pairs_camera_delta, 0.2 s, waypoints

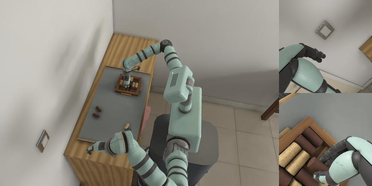R -85 -70 1696, 3 22 97, -23 95 -21, 18, tips 12 22 105, 18 52 106, 3 54 105. L -158 254 941, -7 60 79, 98 18 -6, 81, tips 13 10 103, 18 -89 104, 3 -90 105. Base. Camera 1367, 7 -60 -80

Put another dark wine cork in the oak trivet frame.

R: position x=-1 y=+5 z=+9 rotation rx=+0.7 ry=+1.2 rz=+2.0 grip=-15 thumb thumb_x=+1 thumb_y=+11 thumb_z=-3 index index_x=-1 index_y=-7 index_z=-2 middle middle_x=+0 middle_y=-2 middle_z=-1 | base forward=+0 left=+0 turn_left=+0.0
